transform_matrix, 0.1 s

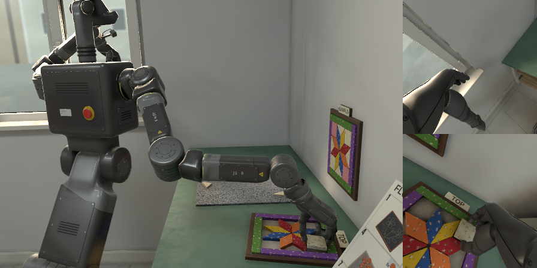R -98 -784 40, 5 8 -100, 19 -98 -7, 29, tips 15 16 124, 15 77 126, 7 44 70, -10 41 63, -22 39 57. L 386 199 479, 0 0 -100, -100 0 0, 96, tips 15 12 123, 21 -106 124, 4 -106 125, -13 -107 122, -28 -104 102. Base. Camera -929 -822 527, 89 39 -23, 39 -92 -4
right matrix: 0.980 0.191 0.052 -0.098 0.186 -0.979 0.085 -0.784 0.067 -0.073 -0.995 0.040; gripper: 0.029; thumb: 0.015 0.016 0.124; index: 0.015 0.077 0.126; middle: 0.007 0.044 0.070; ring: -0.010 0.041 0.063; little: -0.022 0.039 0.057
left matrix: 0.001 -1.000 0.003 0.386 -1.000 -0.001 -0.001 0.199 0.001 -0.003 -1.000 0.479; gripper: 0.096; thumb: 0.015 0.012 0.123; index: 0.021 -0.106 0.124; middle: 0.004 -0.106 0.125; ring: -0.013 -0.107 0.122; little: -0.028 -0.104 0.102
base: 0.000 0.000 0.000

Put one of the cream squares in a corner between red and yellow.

right matrix: 0.983 0.174 0.052 -0.099 0.170 -0.983 0.076 -0.784 0.064 -0.066 -0.996 0.038; gripper: 0.015; thumb: 0.015 0.020 0.124; index: 0.015 0.074 0.126; middle: 0.006 0.044 0.071; little: -0.021 0.039 0.057
left matrix: 0.001 -1.000 0.003 0.386 -1.000 -0.001 -0.002 0.199 0.002 -0.003 -1.000 0.479
